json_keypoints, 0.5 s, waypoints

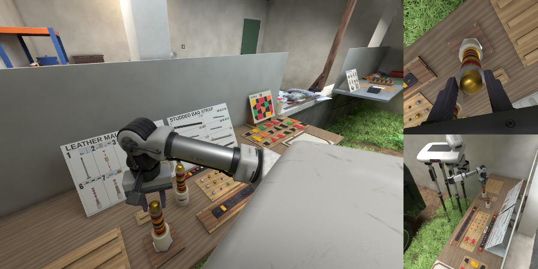R 513 -210 996, 0 0 -100, 58 81 0, 38. Base. Head -51 30. Camera 227 -70 1391, 55 -67 -50, -77 -63 0
{"arm": {"points": [513.3, -210.3, 1115.7, 496.6, -233.7, 995.6, 530.4, -186.7, 995.7]}, "base": [0.0, 0.0, 0.000], "head": [-0.885, 0.525]}

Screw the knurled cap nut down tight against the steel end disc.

{"arm": {"points": [512.9, -210.9, 1116.0, 506.4, -233.4, 995.9, 519.8, -187.7, 996.0]}, "base": [-0.5, 0.2, 0.000], "head": [-0.877, 0.526]}
